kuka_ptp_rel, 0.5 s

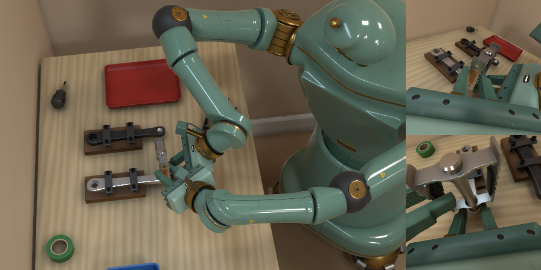R joints 145 35 -120 119 106 -115 162, 617 -249 844, 52 -50 -69, -69 -73 0, 27. L joints 109 -15 -65 33 146 -75 -45, 647 -233 903, -18 -91 -37, -98 19 1, 21. Torso joints 83. Camera 1229 377 2216, -44 -37 -81, -62 78 -2

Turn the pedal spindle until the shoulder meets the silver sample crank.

R: PTP_REL {A1 -7.16, A2 19.68, A3 10.24, A4 11.86, A5 -22.15, A6 16.45, A7 -37.49}
L: PTP_REL {A1 -0.32, A2 13.22, A3 -9.31, A4 29.46, A5 -15.70, A6 24.46, A7 16.23}
L: GRIP(19.8)
